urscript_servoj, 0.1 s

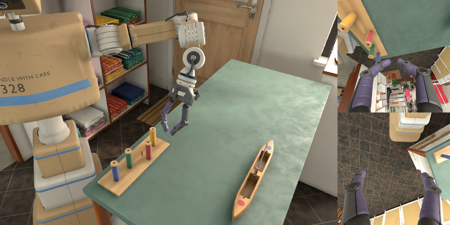R joints 150 11 -124 93 -70 56 74, 372 -171 321, 0 0 -100, 0 100 0, 126, tips 0 -74 146, 0 74 147. L joints 127 77 -112 108 -71 25 -31, 386 378 191, 26 -45 -86, 92 39 7, 12, tips 0 15 146, 0 -14 146. Torso joints 479. Base. Camera 977 118 740, -74 32 -60, 39 92 1
servoj([2.6226, 0.1959, -2.1677, 1.6170, -1.2173, 0.9793, 1.2857]) # right
rq_move(0) # right
set_thumb([0.000, -0.074, 0.146]) # right
set_index([0.000, 0.074, 0.147]) # right
servoj([2.2224, 1.3512, -1.9546, 1.8798, -1.2475, 0.4445, -0.5455]) # left
rq_move(231) # left
set_thumb([0.000, 0.015, 0.146]) # left
set_index([0.000, -0.014, 0.146]) # left
set_torso([0.479])
set_base([0.000, 0.000, 0.0000])

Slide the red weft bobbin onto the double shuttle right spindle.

servoj([2.2205, 1.3744, -1.9520, 1.8947, -1.2491, 0.4585, -0.5584]) # left
rq_move(210) # left
set_thumb([0.000, 0.024, 0.146]) # left
set_index([0.000, -0.023, 0.146]) # left
set_base([0.000, 0.000, -0.0003])
